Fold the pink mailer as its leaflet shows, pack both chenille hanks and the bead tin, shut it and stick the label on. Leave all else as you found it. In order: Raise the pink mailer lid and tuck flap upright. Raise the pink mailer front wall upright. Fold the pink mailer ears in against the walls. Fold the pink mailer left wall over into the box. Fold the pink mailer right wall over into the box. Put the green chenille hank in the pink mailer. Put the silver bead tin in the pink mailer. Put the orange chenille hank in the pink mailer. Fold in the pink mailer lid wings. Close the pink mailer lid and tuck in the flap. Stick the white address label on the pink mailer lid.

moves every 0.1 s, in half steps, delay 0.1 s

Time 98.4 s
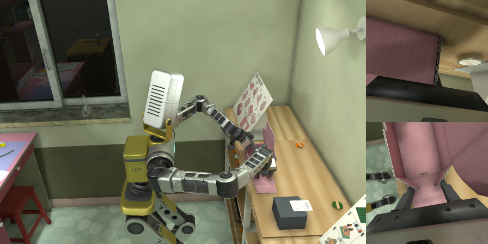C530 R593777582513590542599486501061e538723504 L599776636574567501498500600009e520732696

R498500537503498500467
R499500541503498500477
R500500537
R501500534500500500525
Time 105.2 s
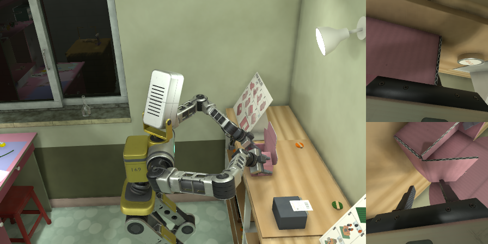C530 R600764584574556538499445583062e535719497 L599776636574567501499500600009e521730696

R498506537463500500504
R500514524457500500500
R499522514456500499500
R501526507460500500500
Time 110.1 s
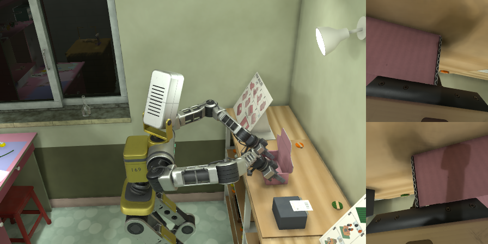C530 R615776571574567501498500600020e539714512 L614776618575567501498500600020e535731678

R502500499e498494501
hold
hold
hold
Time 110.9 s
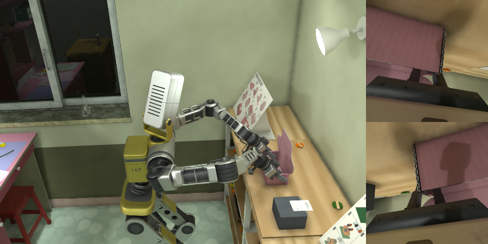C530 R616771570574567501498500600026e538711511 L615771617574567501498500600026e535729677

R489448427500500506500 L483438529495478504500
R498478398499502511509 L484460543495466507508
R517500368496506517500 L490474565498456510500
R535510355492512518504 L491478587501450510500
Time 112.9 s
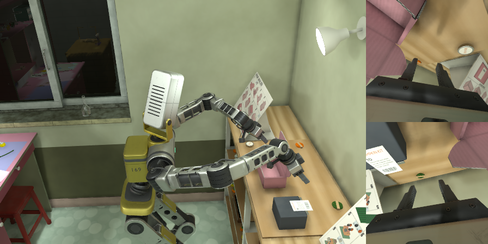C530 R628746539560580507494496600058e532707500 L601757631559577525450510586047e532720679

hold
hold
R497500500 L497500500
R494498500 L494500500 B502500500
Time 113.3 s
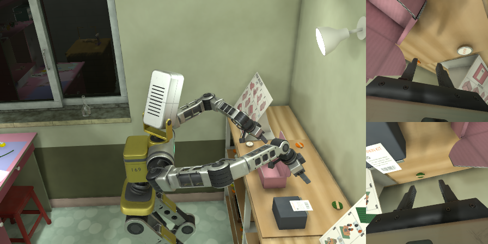C530 R628746539561579506494497600058e532707500 L601757631559577525450510586047e532721679

R492498497 L493500498 B505500501
R489502499 L490502498 B507500502
R485504498 L486502499 B508500502
R479500497 L480500499 B509500502
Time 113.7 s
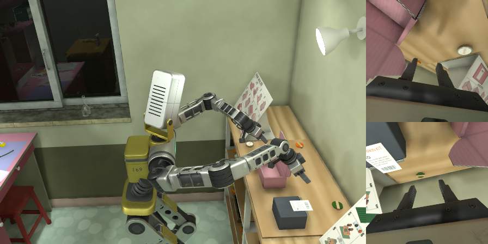C530 R628746540561579506494497600058e533706499 L601757631559577525450510586047e533721680

R476498494 L478498496 B511500502
R475500495 L476500494500502500500 B512500503
R472500492500502500500 L476500494 B513500503
R468500494 L473500494 B515500504
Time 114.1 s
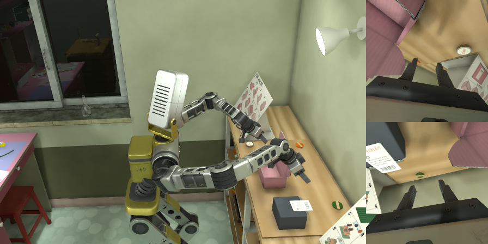C530 R628745540561579507493497600058e535705495 L601757632559577525450510586047e536720682

R467500492501502502500 L471500494 B516500504
R467502492 L471500494 B516500504
R465500491 L469500492500502500500 B516500503
R465500491500502500500e476490479 L468500491 B516500503
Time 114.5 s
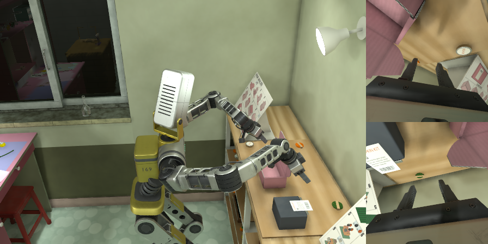C530 R628746540560579507493496600058e538705491 L601757632559577526449510585047e541720684

R467502489 L471500491 B516500504
R467500492 L472500492500502500500 B516500504
R467500492498502501500 L472500492 B515500504
R469500492 L474500491 B514500503
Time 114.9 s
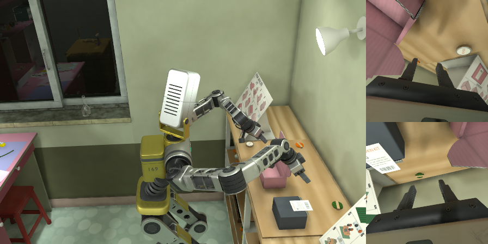C530 R628745540561579507493496600058e542703487 L601757632559577526449511586047e546720686

R471500491500502500500 L475500493 B513500503
R472500490 L478500493501502502500 B513500503
R476500491 L481500493 B511500503
R481500493 L483500493498502501500 B509500502
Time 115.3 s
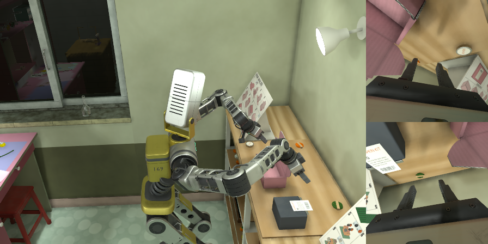C530 R628746540561579506494497600058e545703484 L601757632559577526449510586047e551719687

R482500495500502500500 L485500495 B508500502
R486500496 L489500496 B506500501
R492502497 L495502497 B504500501
R493500495 B502500501
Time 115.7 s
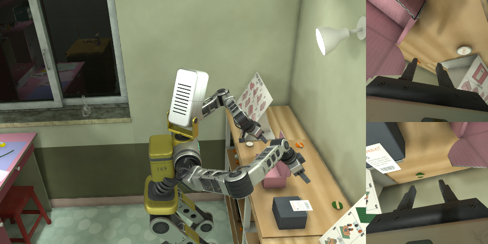C530 R628746540561579506494497600058e546704482 L601757632559577525450510586047e553719688

hold
R499500498 L500500497500502500500
hold
hold
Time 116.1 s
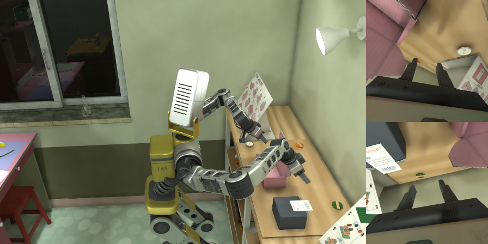C530 R628746539561579506494497600058e546704482 L601757631559577525450510586047e554719688

hold
R546508497500502506504 L495506512497486503504e497490500
R590520496499502514509 L488510526494472505508e493480501
R600544490498502515500 L487514530495466507500e495476497
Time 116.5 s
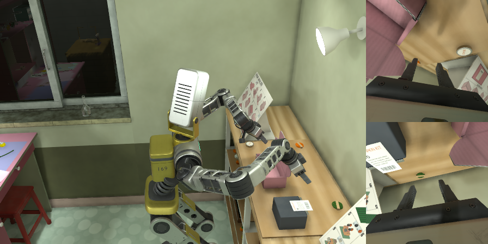C530 R631746539560580506495497600062e548704483 L600758632557578526447511584051e554718688

R585562482496502514500 L487514527495464507504e496474493
R575576474495504515500 L486512523495464507500e498476491
R568580475495504515500 L484514524495464510504e496476493
R554568479 L484516524495466510500e495476494
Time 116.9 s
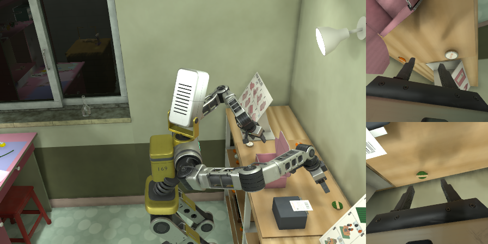C530 R650758535549587503497499600067e562709496 L598761638545581537426511567059e553713687

R538550483498502504500 L483514523497466508503e495478494
R521526490 L483512523495466507500e495480494
L483514523494464508500e495482497
L483514523495464510500e496490498
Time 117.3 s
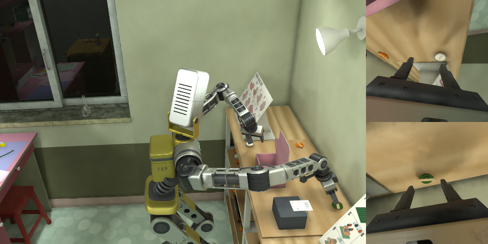C530 R659769532545590501498500600067e568716503 L594764643529585544411507545066e552708686

L484514522497466508500e496492498
L484514522497466508500e494490500
L484512522495468507500e495494504
L484512522497476505500
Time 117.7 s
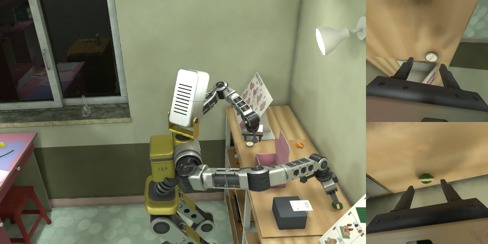C530 R659769532545589501498500600067e568716503 L591767648512588546402503520066e551706685

L486514520498484504500
L492508512
hold
L500500500500500500500
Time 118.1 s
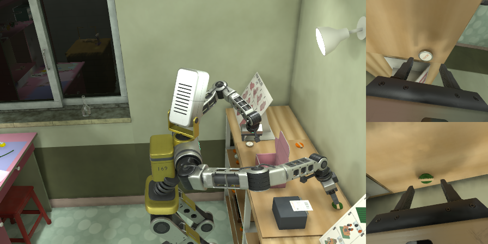C530 R659769532545589501498500600067e568716503 L588769652503589545400500507066e550707688

hold
R504504499 L501504502
R516526497 L504524510
R527548498 L506548522
R528552499 L505552524
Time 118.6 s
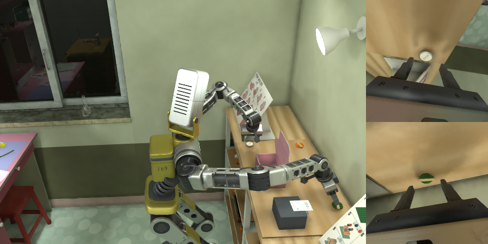C530 R660771532545589501499500600067e569717504 L588771653503589545400500507066e550708688

R523538501 L503538519
R514522501 L501522513
R507512499 L501512507
hold
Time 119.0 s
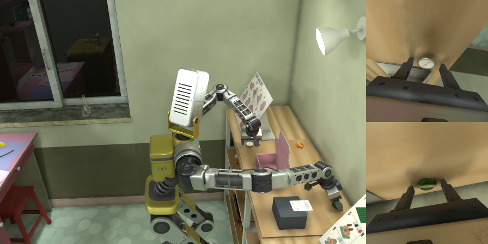C530 R665780531545589501498500600067e572723509 L589780657503589545400500507066e550712691

hold
R500500500500500500496 L499500498500500500496
hold
R500500500500500500496 L500500500500500500496
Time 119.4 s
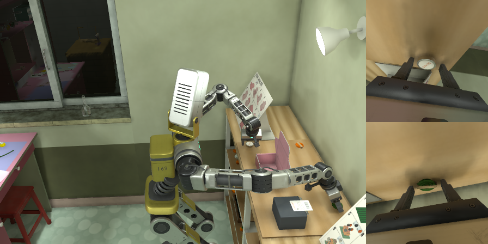C530 R665780531545589501498500600063e572724509 L589780657503589545400500507062e550712691

hold
R500500500500500500496 L500498500500500500496
hold
R500500500500500500496 L502500499500500500496
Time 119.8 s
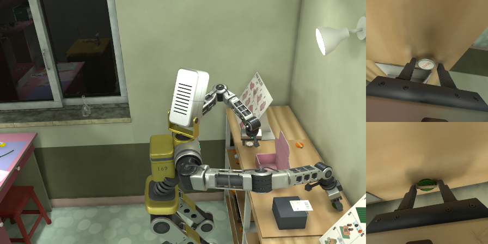C530 R665780531545589501498500600055e572724509 L589780657503589545400500507054e550712691

hold
R500500500500500500496 L500500500500500500496
hold
L500500500500500500496
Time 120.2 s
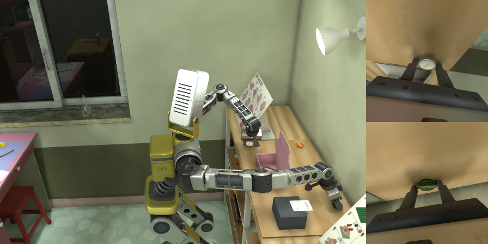C530 R665780531545589501498500600050e572724509 L589780657503589545400500507046e550712691

hold
R500496500500500500496 L500496500500500500496
R500472500 L500472500
R500452500 L500452500
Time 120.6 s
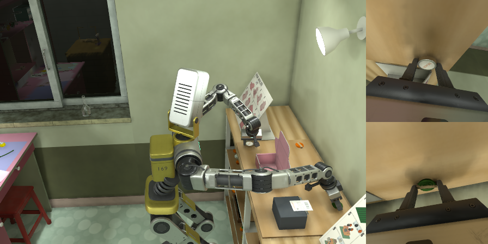C530 R665780531545589501498500600050e572724509 L589780657503589545400500507045e550712691

R498462501 L500462500
hold
R500500500
hold
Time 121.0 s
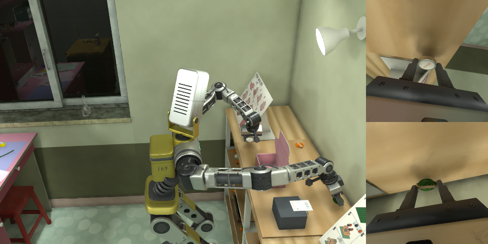C530 R665773532545589501498500600050e572721509 L589773657503589545400500507045e548710691

hold
hold
L502474493500512500500
L507450483500524500500
